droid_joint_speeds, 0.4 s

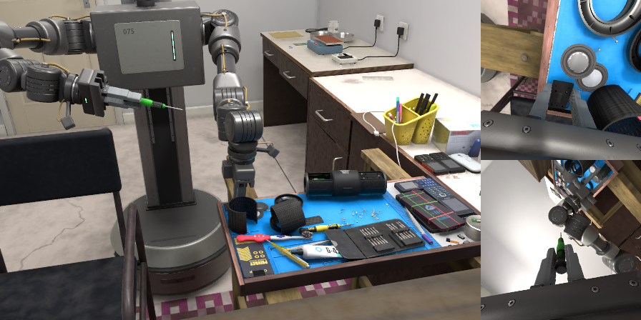R joints 104 32 -116 86 10 28 -142, 653 -31 290, 18 96 -22, -53 -10 -84, 16. L joints 60 -6 -3 46 18 -106 -101, 712 191 20, -1 -9 -100, 100 0 -1, 31. Torso joints 573. Camera 1620 47 611, -88 15 -46, 18 98 -3

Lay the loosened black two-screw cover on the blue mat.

[0.00, 0.00, 0.00, 0.00, 0.00, 0.00, 0.00, 1.00, -0.01, 0.00, 0.00, 0.01, 0.00, -0.01, 0.00, 0.68, 0.000]
